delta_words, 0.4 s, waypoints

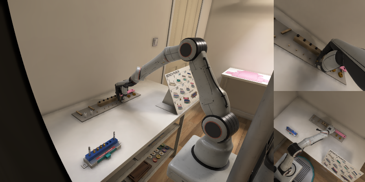R -88 572 1108, -8 99 7, -76 -10 64, 0, tips 21 52 176, 23 79 178, 9 62 95, -14 58 84, -30 57 76. Base. Camera 1406, 3 41 91, 100 -7 0

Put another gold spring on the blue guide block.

R up 20 near 5 tipleft 1 open 1t500504499i501495499m500500500r499502499l500500499 B500500500
